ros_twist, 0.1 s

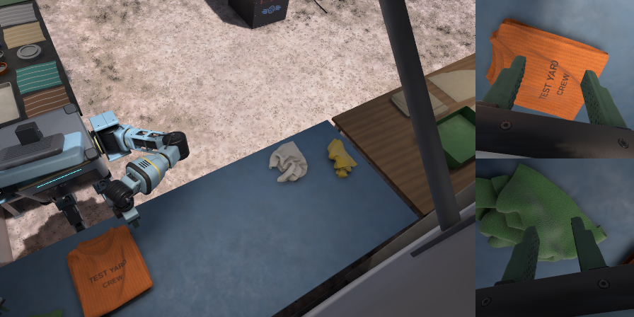R 476 -380 963, 0 1 -100, -63 78 1, 36. L 442 183 1145, 1 0 -100, 100 8 1, 60. Base. Camera 1042 213 2323, -45 33 -83, 52 85 6

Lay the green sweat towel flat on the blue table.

right_twist: {linear: {x: -0.011, y: -0.071, z: -0.109}, angular: {x: 0.02, y: 0.01, z: 0.97}}
right_gripper: {position: 0.036}
left_twist: {linear: {x: 0.000, y: 0.000, z: 0.000}, angular: {x: 0.00, y: 0.00, z: 0.00}}
left_gripper: {position: 0.060}
cmd_vel: {linear: {x: 0.000, y: 0.000}, angular: {z: 0.00}}
